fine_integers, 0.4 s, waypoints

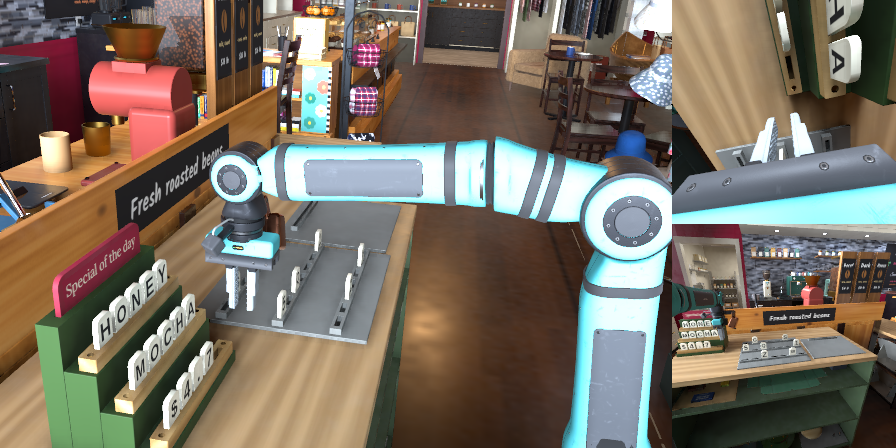R 631 207 109, 1 1 -100, 91 41 1, 20. Base. Camera -20 912 624, 52 -77 -36, -82 -57 5
63132,20702,10943,17083,26334,151,1974,0,0,0

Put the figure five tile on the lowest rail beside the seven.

65473,7189,8564,17104,26346,-4,1975,-2,4,0
